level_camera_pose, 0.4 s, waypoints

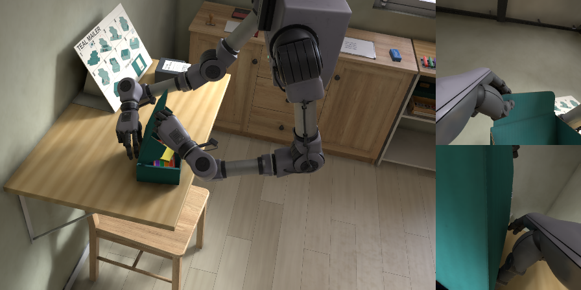R -178 1103 1211, 22 91 -36, -10 -34 -93, 96, tips 16 -12 123, 26 105 124, 5 106 125, -11 40 66, -27 38 59. L -91 906 1148, -53 31 79, 47 88 -3, 0, tips 18 -45 121, 22 -59 125, 5 -53 122, -12 -43 56, -28 -40 50. Base. Camera 2133, 6 66 75, 100 -10 0
R456776553522591464490466407096t500500500i500500500m500500500r500500500l500500500 L477727537447531579547588497000t500500500i500500500m500500500r500500500l500500500 B500500500

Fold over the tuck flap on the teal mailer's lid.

Ri500501500 L474726537442517579525597498000t502470481i498524488m500513492
